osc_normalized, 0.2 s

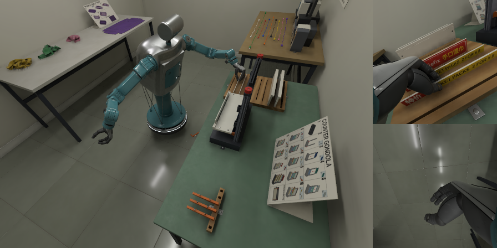R 191 -796 789, -58 -74 -34, 28 21 -94, 36, tips 15 21 124, 24 72 125, 6 72 125. L 669 273 765, 16 -32 -93, -98 -17 -12, 1, tips 15 -38 125, 24 -54 126, 7 -54 125. Base. Camera 1044 -985 1600, -41 53 -74, 82 56 -5

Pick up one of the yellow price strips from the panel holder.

[0.003, 0.009, -0.002, -0.015, 0.002, 0.007, 0.25, 0.000, 0.000, 0.000, 0.000, 0.000, 0.000, 0.000, 0.000, 0.000, 0.000, 0.000, 0.000, 0.000, 0.000, 0.000, 1.00, 0.001, -0.017, -0.008, -0.004, 0.011, -0.005, -0.003, 0.012, -0.008, 0.000, 0.000, 0.000]
